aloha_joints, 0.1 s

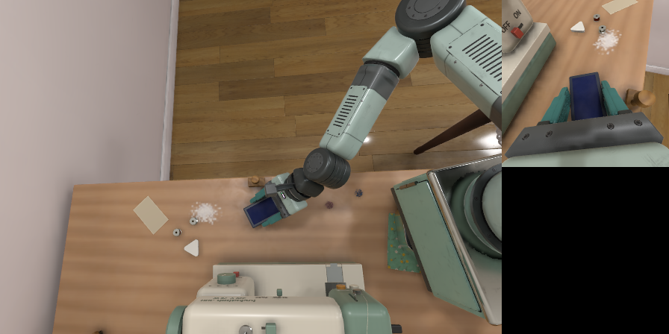R joints 90 100 58 130 19 -37 58, 421 -141 36, 72 20 -67, 26 -97 0, 59. Camera 386 -92 710, 6 -25 -97, -97 22 -11
[1.574, 1.743, 1.006, 2.271, 0.340, -0.645, 1.009, 0.62]

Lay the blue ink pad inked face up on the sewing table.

[1.574, 1.771, 0.984, 2.244, 0.313, -0.634, 1.002, 0.52]
